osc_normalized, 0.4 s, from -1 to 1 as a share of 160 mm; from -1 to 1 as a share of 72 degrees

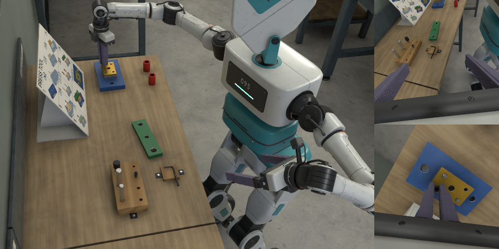R 359 -677 64, 0 0 -100, -12 99 0, 11. L 361 278 280, 9 -82 -57, -100 -5 -8, 128. Base. Camera 1033 856 1220, -45 -59 -68, -83 56 6

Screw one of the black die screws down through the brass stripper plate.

[0.000, 0.000, 0.000, -0.001, 0.000, -0.104, 1.00, 0.000, 0.000, 0.000, 0.000, 0.000, 0.000, -1.00, 0.000, 0.000, 0.000]
